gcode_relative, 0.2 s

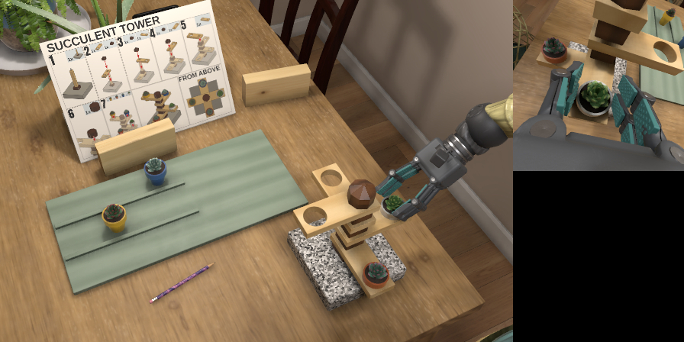R 595 -303 167, 1 77 -63, 100 0 1, 53. Camera 94 272 1123, 56 -29 -78, -43 -90 2

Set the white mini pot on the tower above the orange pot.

G91 G1 X0.0 Y0.0 Z0.0 A0.0 B0.0 C0.0 S63.6
